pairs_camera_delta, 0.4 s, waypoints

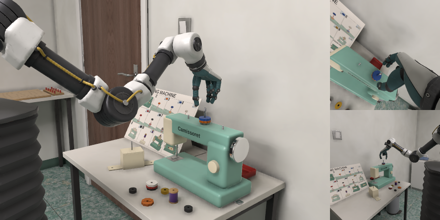R 136 -32 1110, -1 97 24, 72 -17 67, 58, tips 15 10 124, 24 83 126, 7 84 126, -10 40 66, -21 39 59. Base. Camera 559, 1 -97 -24

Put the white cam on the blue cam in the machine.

position x=-74 y=+21 z=-10 rotation rx=-0.4 ry=-6.6 rz=-1.3 grip=+1 thumb thumb_x=+0 thumb_y=+0 thumb_z=+0 index index_x=+0 index_y=+0 index_z=+0 middle middle_x=+0 middle_y=+0 middle_z=+0 ring ring_x=+0 ring_y=+0 ring_z=+0 little little_x=+0 little_y=+0 little_z=+0 | base forward=+0 left=+0 turn_left=+0.0
